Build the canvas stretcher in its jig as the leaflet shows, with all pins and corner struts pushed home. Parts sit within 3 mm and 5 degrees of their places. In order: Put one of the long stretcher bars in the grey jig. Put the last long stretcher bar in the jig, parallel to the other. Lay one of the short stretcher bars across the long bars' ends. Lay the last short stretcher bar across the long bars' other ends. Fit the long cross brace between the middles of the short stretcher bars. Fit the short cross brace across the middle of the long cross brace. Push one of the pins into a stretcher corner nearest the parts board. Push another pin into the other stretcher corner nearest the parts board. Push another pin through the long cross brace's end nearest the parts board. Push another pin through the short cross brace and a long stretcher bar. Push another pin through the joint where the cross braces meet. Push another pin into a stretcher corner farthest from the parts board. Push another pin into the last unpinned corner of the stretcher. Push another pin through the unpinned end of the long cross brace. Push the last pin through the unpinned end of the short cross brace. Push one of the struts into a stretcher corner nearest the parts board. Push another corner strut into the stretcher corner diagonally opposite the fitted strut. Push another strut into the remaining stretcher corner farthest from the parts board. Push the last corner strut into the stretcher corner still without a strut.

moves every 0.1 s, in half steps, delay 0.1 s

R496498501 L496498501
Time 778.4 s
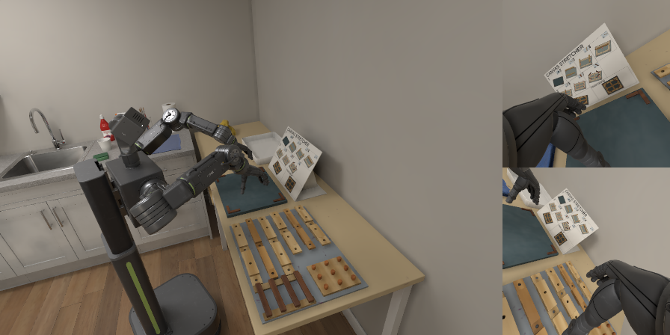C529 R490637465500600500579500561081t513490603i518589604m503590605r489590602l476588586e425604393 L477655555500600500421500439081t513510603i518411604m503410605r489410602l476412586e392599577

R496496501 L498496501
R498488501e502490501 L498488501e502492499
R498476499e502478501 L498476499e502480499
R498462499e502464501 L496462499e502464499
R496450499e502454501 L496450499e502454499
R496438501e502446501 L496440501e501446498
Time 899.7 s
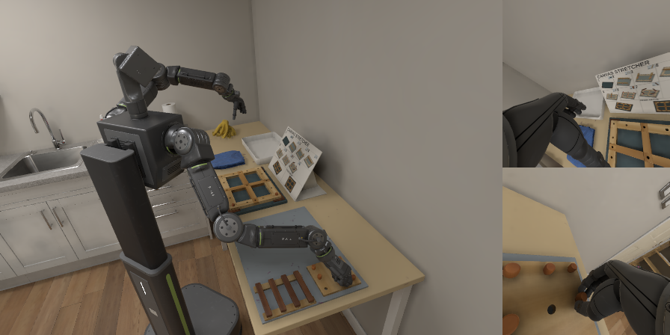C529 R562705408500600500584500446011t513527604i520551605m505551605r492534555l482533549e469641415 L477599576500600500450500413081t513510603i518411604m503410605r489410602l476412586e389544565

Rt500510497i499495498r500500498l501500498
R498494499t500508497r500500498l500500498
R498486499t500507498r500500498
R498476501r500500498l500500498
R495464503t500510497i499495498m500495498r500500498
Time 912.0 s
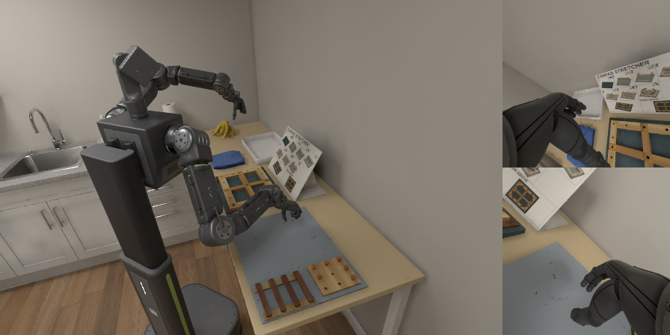C529 R530692480500600502595499532035t513515605i520563606m505563605r492533556l482533549e460644414 L477599576500600500450500414081t513510603i518411604m503410605r489410602l476412586e389544565

R587500378498548499500
R587500378498546499500
R587500378498546499500e527492500
R587498378498548499500e534490504
R588498378498548499500
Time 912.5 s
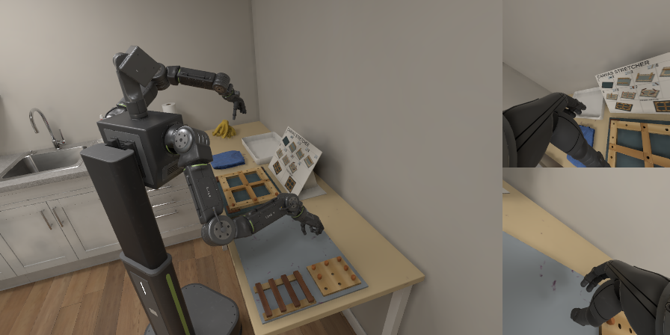C529 R548693456500600501600500500035t513515605i520563606m505563605r492533556l482533549e461642412 L477599576500600500450500414081t513510603i518411604m503410605r489410602l476412586e389544565

R588500378498548499500
R586506380498546499500
R579512388498544499500
R570516400498540499500
R553518420498532499500
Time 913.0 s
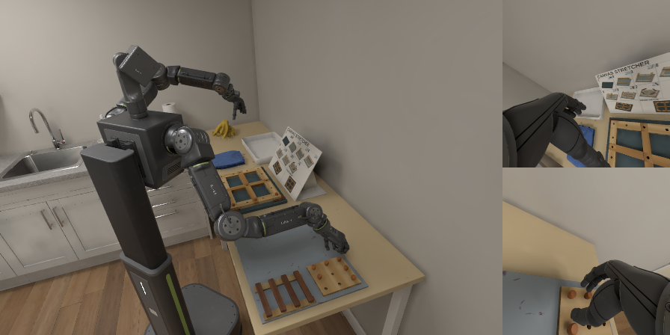C529 R565694432500600501595501469035t513515605i520563606m505563605r492533556l482533549e470640415 L477599576500600500450500414081t513510603i518411604m503410605r489410602l476412586e389544565

R536518442498522499500
R520514466
R509508484498506499500
hold
hold
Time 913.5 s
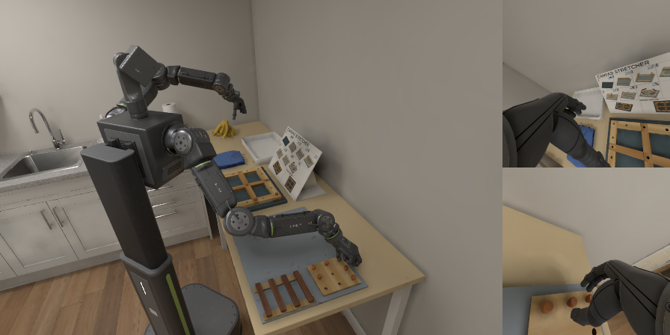C529 R572697423499600500590501457035t513515605i520563606m505563605r492533556l482533549e477639418 L477599576500600500450500414081t513510603i518411604m503410605r489410602l476412586e389544565

hold
R498516499499500498500t500504500i500497500m500497500
R496534501t500509500i500491500m500491500
R496542501t500505500i500495500m500495500
R496536499t500507499i500496499m500497499r500500499
R496524499t500502500i500497500m500498500r499500500
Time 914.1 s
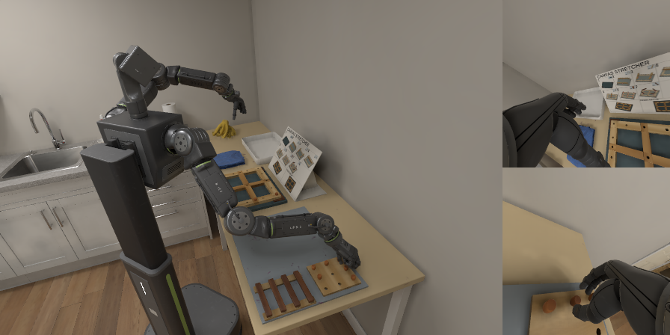C529 R572701423500600500590500457023t513521605i520557606m505557605r492533556l482533549e478640420 L477599576500600500450500413081t513510603i518411604m503410605r489410602l476412586e389544565

Rt500504500i500495500m500495500
R496504499t500503500
Ri500498500m500499500
Rt500507498i499497499m500497499r500501499
Rt500501500i500499500m500499500r501500500
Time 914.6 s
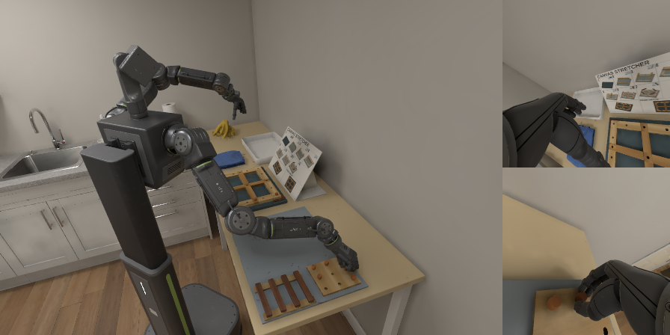C529 R572705423500600500590500457014t513526604i520552605m505553605r491533556l482533549e478641422 L477599576500600500450500414081t513510603i518411604m503410605r489410602l476412586e389544565

Rt500504499i500497499m500497499r500500499
Rt501509497i499495498m500496498r500500497l500500498
Rt501511496i499495498m500495498l501500498
Ri499495499
R498494499r500500498l501500498
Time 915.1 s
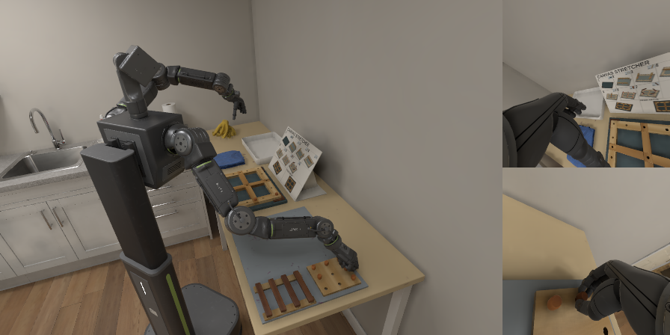C529 R572705423500600500590500457009t513529604i520551605m505551604r491534553l482533548e478641422 L477599576500600500450500413081t513510603i518411604m503410605r489410602l476412586e389544565

R498486499t501509497r500500498
R496472499r500500498l500500498
R493460502
R483448514502494501500r500500498l500500498e486490471
R466440536502486501500
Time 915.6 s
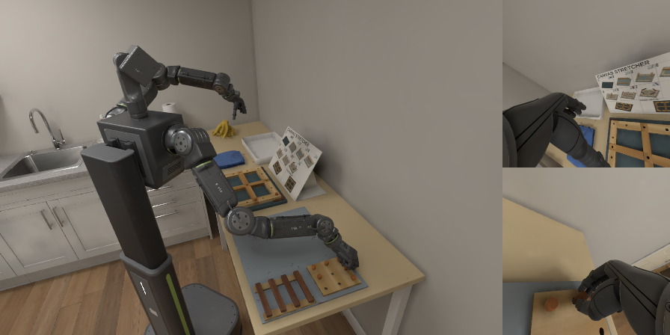C529 R572701423500600500590499457009t513529603i520551605m506551605r492534550l482533545e477640420 L477599576500600500450500413081t513510603i518411604m503410605r489410602l476412586e389544565

R444440561500474500500
R423448583500466500500m499495498r500501499l500501499
R410460600500458500500
R400476610502456501500
R397488613501454502500e448504478
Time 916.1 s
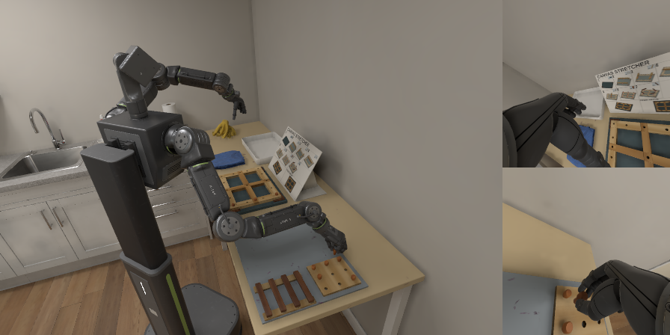C529 R562691435501600499596499473009t513529603i520551605m505551605r492534548l482534544e468640413 L477599576500600500450500413081t513510603i518411604m503410605r489410602l476412586e389544565

R397496615501454502500i499494498r500501499l500501499e455502482
R397498615501454502500e463500485
R397500615502452501500
R397500615502452501500
R395500615502452501500
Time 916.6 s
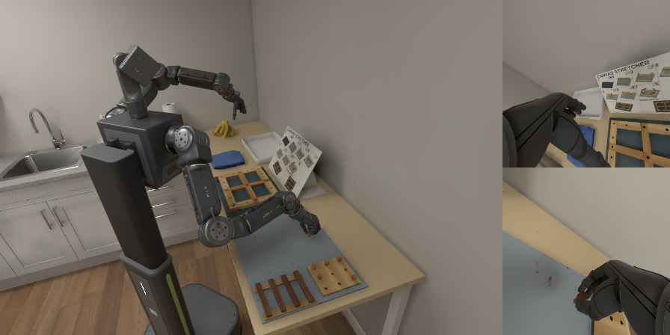C529 R542689458501600499600499504009t513529603i520550605m505551605r492535547l482535543e459641410 L477599576500600500450500413081t513510603i518411604m503410605r489410602l476412586e389544565

R397500615501454502500
R397500615501454502500
R397500615501452502500
R397498615502452501500t500508498r499501499e508512517
R397498615502452501500
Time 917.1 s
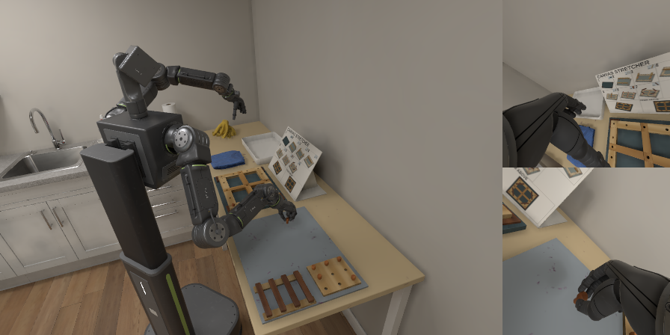C529 R522690481501600499594500535009t513529603i520550605m505551605r492535547l482535543e455643412 L477599576500600500450500413081t513510603i518411604m503410605r489410602l476412586e389544565

R397498615502452501500
R397498615502452501500t501510497
R397498615501454502500t501509498
R397498615501454502500t501508498i499496499
R397498615501452502500t501507498m501497499
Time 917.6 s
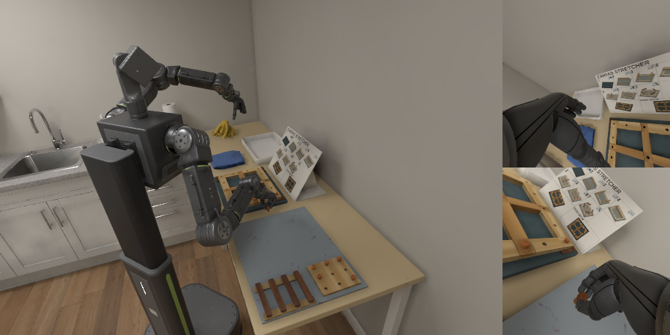C529 R502690504501600499577500563009t512529604i520550605m505551605r491536547l481535542e457647418 L477599576500600500450500413081t513510603i518411604m503410605r489410602l476412586e389544565

R397498613502452501500t501505498i500497499r500500501
R397498615502452501500t501503499m500498500l501499501
R397498615502452501500t500502500i500498500m500499500r500499502l501499502
R397498615502452501500r500499503l501499503
R397498615500454500500i499499499
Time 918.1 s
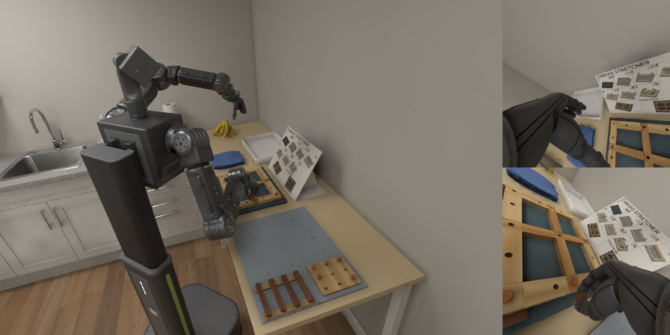C529 R482690527500600500553500585010t512527604i520550605m505551605r491535548l482535543e459654433 L477599576500600500450500413081t513510603i518411604m503410605r489410602l476412586e389544565

R397498615500454500500t501502499r500500502l500499502
R397498615502454501500r500500502
R397500613502452501500l500499502
R403504607502456501500t500504499i500499500r500499502
R413510595502460501500t501508498i500497500m500497499r500499500e516492599
